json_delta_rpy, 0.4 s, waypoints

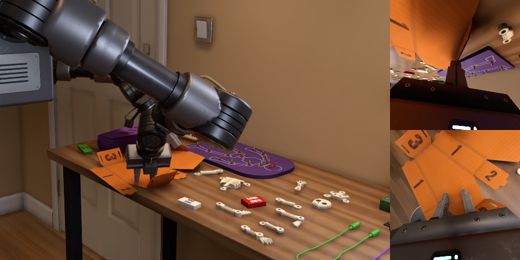R 449 -8 817, 25 55 -80, 91 -41 0, 30. L 633 101 851, 40 -49 -77, 85 51 12, 1. Base. Camera -294 -1142 1328, 60 75 -27, 79 -62 3

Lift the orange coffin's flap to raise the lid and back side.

{"right": {"position": {"x": 0.9, "y": 0.2, "z": -11.8}, "rotation": {"roll": -0.8, "pitch": 0.5, "yaw": 0.1}}, "left": {"position": {"x": -22.6, "y": -3.7, "z": 46.6}, "rotation": {"roll": 1.7, "pitch": -14.2, "yaw": -1.1}}, "base": {"forward": 0.1, "left": 0.0, "turn_left": 0.0}}
